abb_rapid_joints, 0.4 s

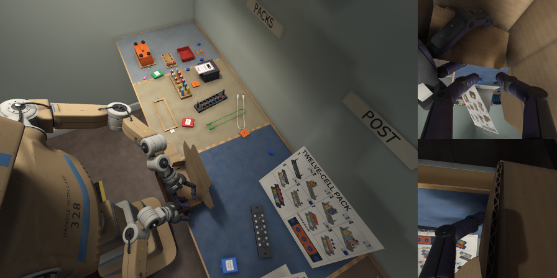R joints 22 15 -76 99 54 -70 -70, 418 -109 873, 67 3 -74, -6 100 -2, 29, tips 0 -9 144, 0 37 146. L joints 63 4 -78 79 -48 -27 -14, 429 -100 959, 27 -59 -76, 91 42 0, 25, tips 0 21 146, 0 -20 147. Torso joints 602. Base. Camera 382 -319 1869, 24 44 -86, 90 -43 3
T_ROB_R: MoveAbsJ [22.3,15.5,-76.3,99.4,53.6,-70.4,-69.6], vmax, fine, tool0;
T_ROB_R: g_MoveTo 29.2;
T_ROB_R: Set_thumb [0.0,-9.3,144.1];
T_ROB_R: Set_index [0.0,36.6,146.0];
T_ROB_L: MoveAbsJ [62.5,4.2,-77.9,79.4,-48.4,-26.8,-14.4], vmax, fine, tool0;
T_ROB_L: g_MoveTo 25.0;
T_ROB_L: Set_thumb [0.0,21.3,145.7];
T_ROB_L: Set_index [0.0,-20.3,146.7];
Set_torso [602.0];
Set_base [0.0,0.0,0.0];

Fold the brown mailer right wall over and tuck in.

T_ROB_R: MoveAbsJ [22.2,15.5,-76.2,99.5,53.4,-70.3,-69.5], vmax, fine, tool0;
T_ROB_R: g_MoveTo 14.5;
T_ROB_R: Set_thumb [0.0,21.6,125.1];
T_ROB_R: Set_index [0.0,-11.8,125.2];
T_ROB_L: MoveAbsJ [62.5,4.2,-77.9,79.3,-48.4,-26.8,-14.5], vmax, fine, tool0;
T_ROB_L: g_MoveTo 25.3;
T_ROB_L: Set_thumb [0.0,21.4,145.7];
T_ROB_L: Set_index [0.0,-20.7,146.8];
Set_base [0.1,-0.1,0.0];
